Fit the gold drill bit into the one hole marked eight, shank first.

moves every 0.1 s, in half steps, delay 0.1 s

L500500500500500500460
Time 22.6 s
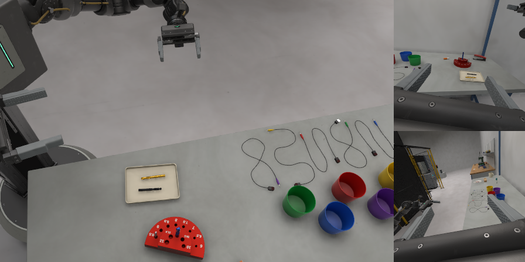C556 R444624337588507547547501412110e364650254 L503680438512507401401512489110e437696526

L499502492502500496460
L496506481509498493460
L491510467516496486460
L488512457520496482460
L486516444525496476460
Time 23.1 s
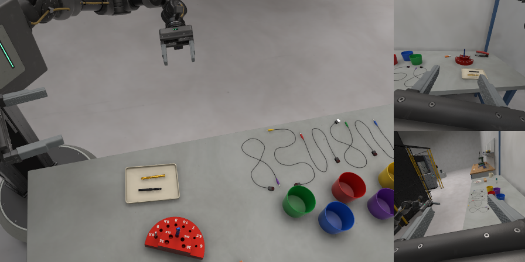C556 R444624337588507547547501412110e365650254 L501682432514514402403521489064e438695526

L484518436529498475464
L481520430531498473500
L481520428533498473500
L479522428533500473500
L479520429533502473500e565476458
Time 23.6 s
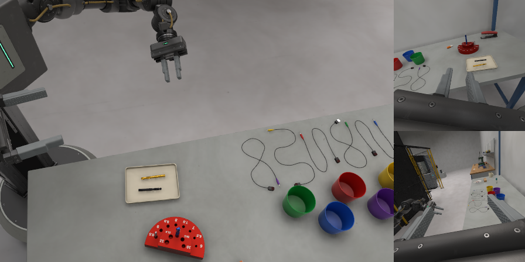C556 R444624337588507547547501412110e365650254 L497687416521535409410544496028e447688523

L479520429535504475500e572484443
L479520428535504475500e580490424
L479520428534506477500e583488412
L479522429534506477500e582478406
L481520432534508477500e580458404
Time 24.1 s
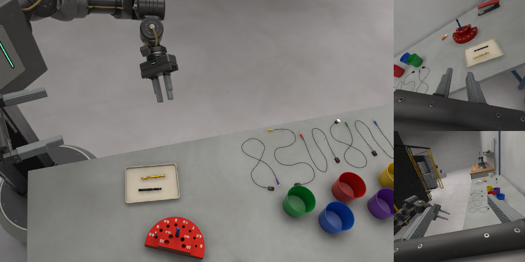C556 R444624337588507547547501412110e365650254 L492692398527555421421560514028e466685504

L481520434536508478500e581440398
L480522436536510480500e574434391
L478522435536512482500e566430386
L480524438536512484500e554414385
L480524440538512484500e548398386
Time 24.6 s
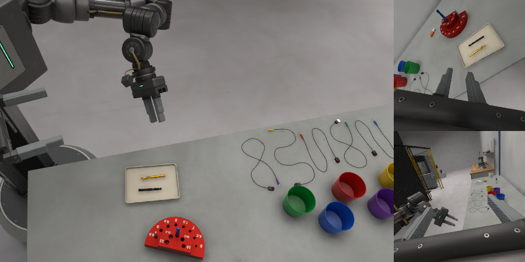C556 R444624337588507547547501412110e365650254 L487697382531571437434564540028e483669479

L482526442538514484500e536392387
L481528446538516486500e522398388
L483528450537516488500e510412384
L485528452539516488500e498418379
L486530456539516490500e490430384
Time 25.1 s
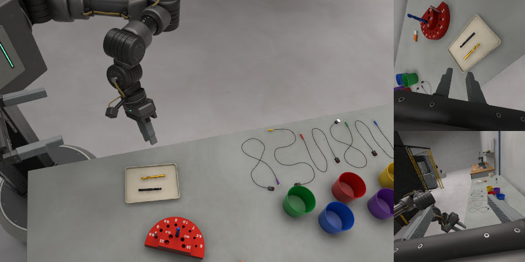C556 R444624337588507547547501412110e365650254 L484703370534583455447556564028e488650456

L488530459537516492500e481432391
L488532463537518494500e474434399
L489534467537520494500e466442398
L491534471537520496500e462450404
L493536475537520496500e456456403
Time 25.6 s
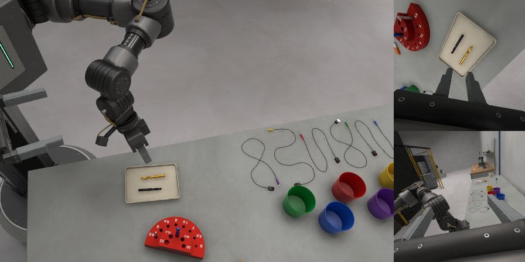C556 R444624337588507547547501412110e365650254 L481712360535592480463533587028e481631425

L496538479536518498500e451462407
L497540486536518500500e449470410
L499538490534518501500e450480418
L501534494530516501500e458494435
L502532498522512502500
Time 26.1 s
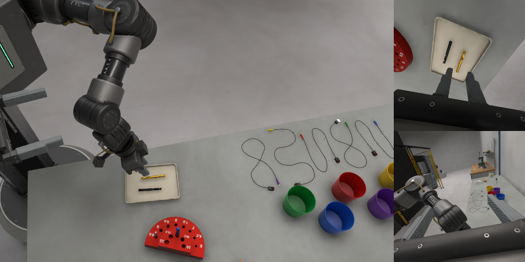C556 R444624336588507547547501412110e365650254 L480721356534594501477508597028e471625408

L504528500512506501500
L504522502504502500500
hold
hold
hold
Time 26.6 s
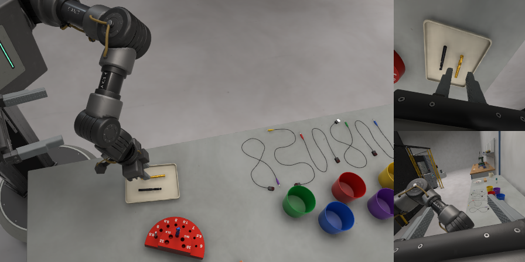C556 R444624337588507547547501412110e365650254 L481726356534594507481500598028e468628401

hold
L502502500
L506514501
L512530501
L514538501
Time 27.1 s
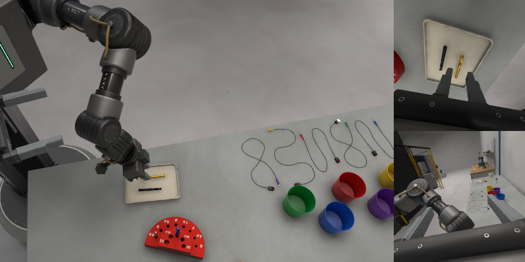C556 R444624337588507547547501412110e365650254 L482729356534594507481500598028e468630401

L514538501
L510528501
L508520503
L504512500
L502506500
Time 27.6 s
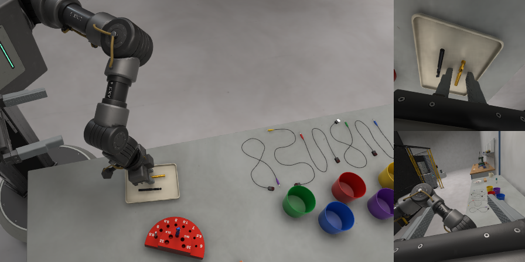C556 R444624337588507547547501412110e365650254 L485735357534594507481500598028e469635401

hold
hold
L500500500500500500472
hold
hold
hold
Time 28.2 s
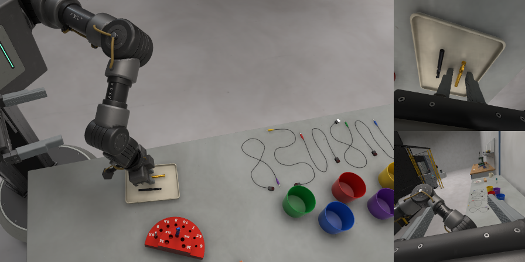C556 R444624337588507547547501412110e365650254 L485736356534594507481500598019e469635401

hold
hold
L500494502
L500482502
L500468500
L500456500
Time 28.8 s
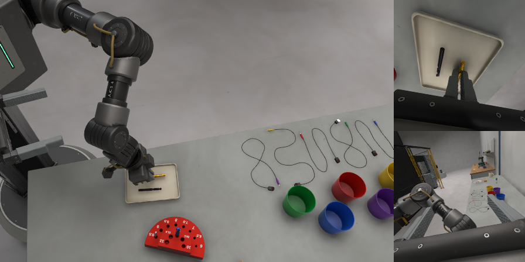C556 R444624336588507547547501412110e365650254 L485733357534594506481500598007e469633401

L500456500
L500466500
L500480500
hold
hold
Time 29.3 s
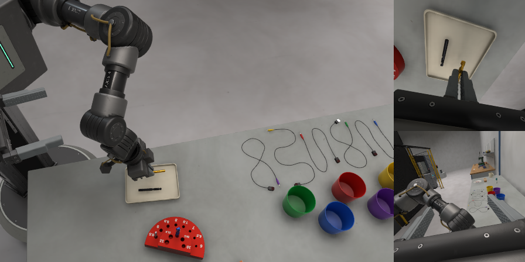C556 R444624337588507547547501412110e365650254 L485726356534594507481500598007e469628402

hold
L500492498492496503500
L503486494483492506500
L507478491475488509500
L509474487469484513500
L512472481464482514500
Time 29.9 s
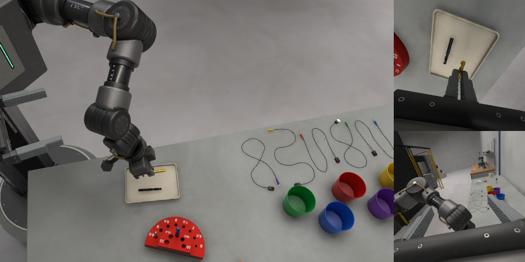C556 R444624336588507547547501412110e365650254 L485723355529596497475511596007e474626411

L512474477464482516500
L515478473464482518500
L519480472466482521500
L521480470468482521500
L522482466468482521500
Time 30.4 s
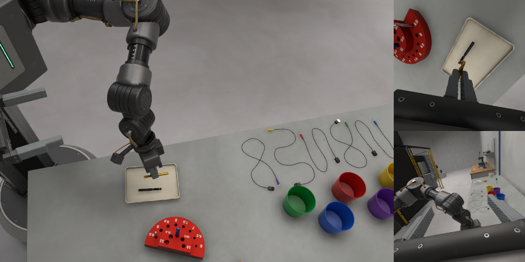C556 R444624337588507547547501412110e365650254 L489717350519595475459530586007e480628424

L522484464467482523500
L522486464469484525500
L524488464469484525500
L522490462469484527500
L524492460471484527500
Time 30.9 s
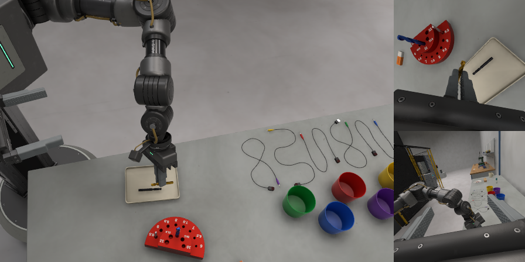C556 R444624337588507547547501412110e365650254 L494714341505588453440540569007e484636433

L524494460473486529500
L522494460473486529500
L522496462473486531500
L522498464473488531500
L522500464474490534500
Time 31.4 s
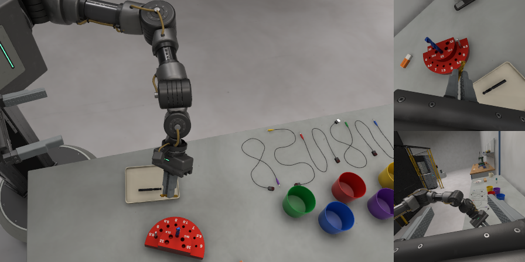C556 R444624336588507547547501412110e365650254 L500712331491573432421536550007e486650436

L518502464474490534500
L516504465476490534500
L513506469478492536500
L513506471478494536500
L511506473478494536500
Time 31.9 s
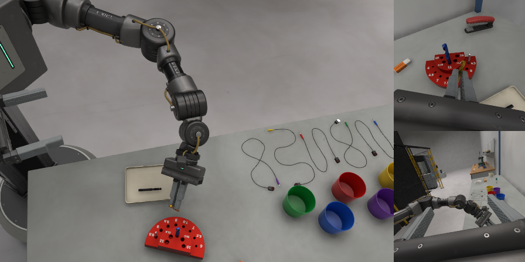C556 R444624337588507547547501412110e365650254 L504713322477554419409519538007e484663431

L508510477480494536500
L504512480483496530500
L502516484488498523500
L499516490
L501516494498500504500
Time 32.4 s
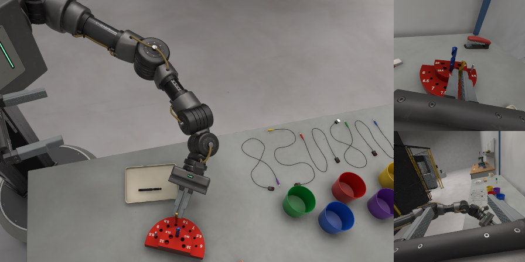C556 R444624337588507547547501412110e365650254 L506716317469535412406500533007e479672423

L500514500
hold
L500502500
hold
hold
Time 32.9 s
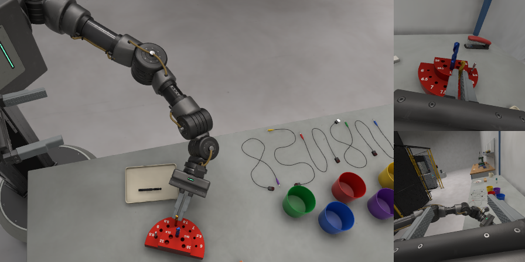C556 R444624337588507547547501412110e365650254 L506718317469535412406500534007e479673422

hold
L500502500
L500504502500498500500
L500506502
L502506500
L500504500
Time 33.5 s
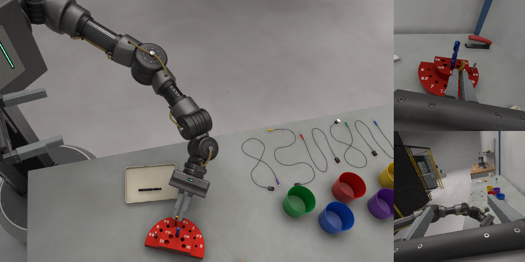C556 R444624337588507547547501412110e365650254 L506719317469535411405500533007e479674422

L498504500
L500506500
L500506500
L500506500
hold
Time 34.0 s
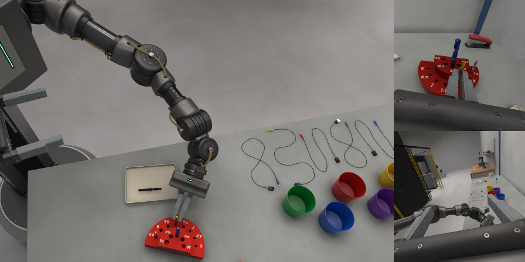C556 R444624337588507547547501412110e365650254 L506720317469535411406500533007e478675422

hold
hold
L500506500
L500512500
L500518500
L500516500
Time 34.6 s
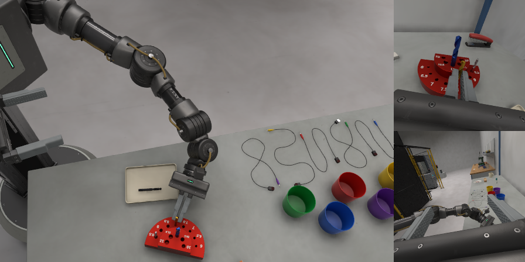C556 R444624337588507547547501412110e365650254 L506722317469535411406500533007e478675421

L500516500
L500512500
L500508500
L500504500
L500504500
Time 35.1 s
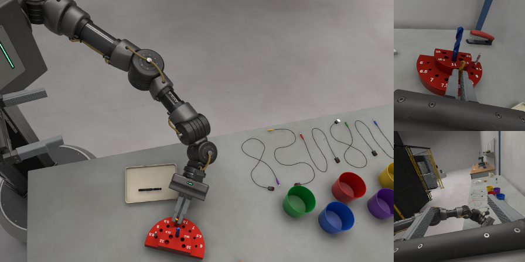C556 R444624337588507547547501412110e365650254 L506725317469535411406500533007e476677419

hold
hold
L500504500500500500510
hold
hold
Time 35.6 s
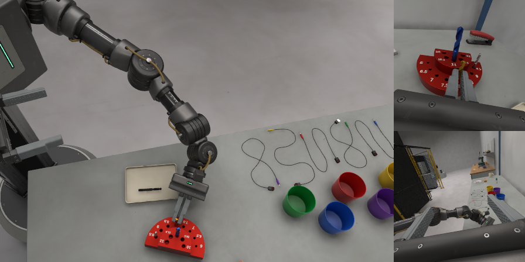C556 R444624337588507547547501412110e365650254 L506726317469534411406500533016e476678419

hold
L500498502
L503494510
L508488523
L514474538
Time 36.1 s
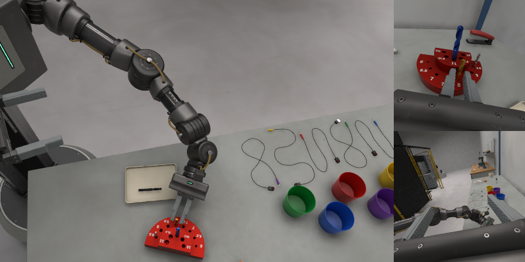C556 R444624336588507547547501412110e365650254 L507725319469534411406500533017e477677422

L517458550500500500528
L519438554
L517424552
L514418542
L507430529
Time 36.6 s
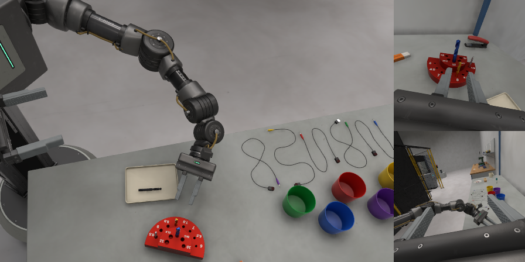C556 R444624337588507547547501412110e365650254 L511710331470535411405500532044e484669438

L503456514
L501482506
hold
hold
hold
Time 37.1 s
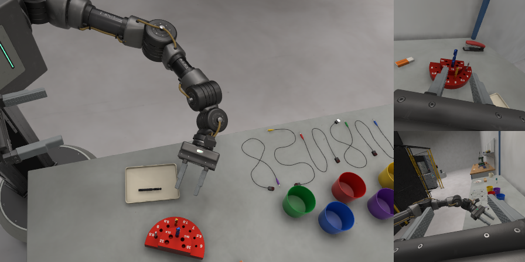C556 R444624337588507547547501412110e365650254 L511705333469534411406500533045e485666441

hold
hold
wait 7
L500498500
hold
hold
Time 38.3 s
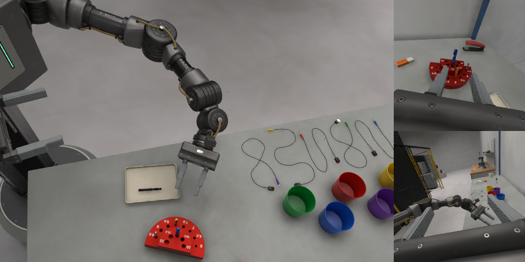C556 R444624337588507547547501412110e365650254 L511704332469534411406500533045e485666441

done
